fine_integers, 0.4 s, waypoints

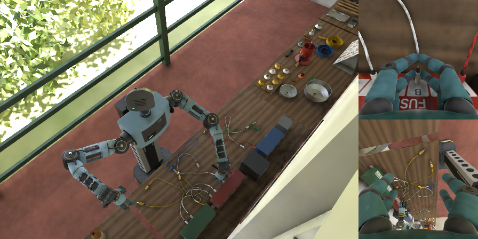R 298 -410 1136, 4 26 -96, -98 18 1, 88, tips 19 -52 131, 19 52 131, -19 52 131, -19 -52 131. L 569 148 844, 0 0 -100, 0 100 0, 0, tips 18 7 132, 19 -8 132, -19 -11 131, -19 11 130. Base. Camera 833 -429 2594, -40 35 -85, 72 70 -5
29772,-41032,113646,-18786,22460,2611,8839,1877,-5245,13125,1857,5215,13106,-1857,5203,13109,-1857,-5189,13139,56942,14763,84427,5,-31401,-37,0,1821,740,13204,1857,-834,13205,-1857,-1124,13065,-1857,1059,13038,0,0,0

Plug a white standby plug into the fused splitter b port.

29710,-41035,113661,-18788,22464,2599,8841,1874,-5254,13124,1857,5250,13108,-1857,5277,13088,-1857,-5170,13141,57812,14811,84499,3,-31406,-38,36,1820,-1824,11631,1857,2738,10725,-1857,2112,10977,-1857,-2146,10957,-1,10,1
